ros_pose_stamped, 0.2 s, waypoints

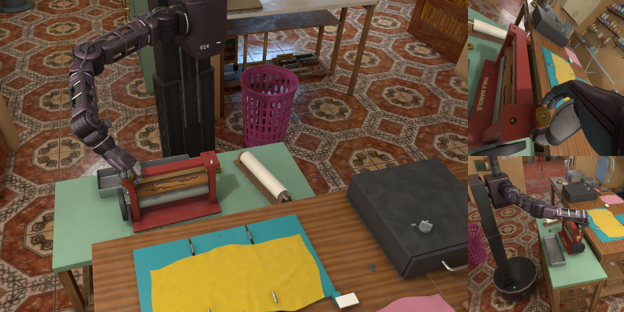R 445 -510 214, 0 0 -100, 82 57 0, 45, tips 13 11 104, 20 68 105, 5 68 105, -8 34 53, -18 33 48. Base. Camera 1332 -777 1080, -60 45 -66, 58 81 2
pose: {position: {x: 0.4448, y: -0.5100, z: 0.2135}, orientation: {x: 0.464, y: 0.886, z: 0.000, w: 0.002}}
gripper: {position: 0.0447}
thumb: {thumb_x: 0.0129, thumb_y: 0.0106, thumb_z: 0.1040}
index: {index_x: 0.0199, index_y: 0.0681, index_z: 0.1049}
middle: {middle_x: 0.0047, middle_y: 0.0677, middle_z: 0.1049}
ring: {ring_x: -0.0081, ring_y: 0.0342, ring_z: 0.0527}
little: {little_x: -0.0179, little_y: 0.0333, little_z: 0.0482}
base: {forward: 0.0000, left: 0.0000, turn_left: 0.000}

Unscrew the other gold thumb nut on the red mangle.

pose: {position: {x: 0.4438, y: -0.5102, z: 0.2126}, orientation: {x: 0.593, y: 0.805, z: -0.004, w: -0.003}}
thumb: {thumb_x: 0.0128, thumb_y: 0.0110, thumb_z: 0.1038}
index: {index_x: 0.0199, index_y: 0.0682, index_z: 0.1049}
middle: {middle_x: 0.0057, middle_y: 0.0677, middle_z: 0.1049}
ring: {ring_x: -0.0081, ring_y: 0.0342, ring_z: 0.0541}
little: {little_x: -0.0175, little_y: 0.0333, little_z: 0.0486}
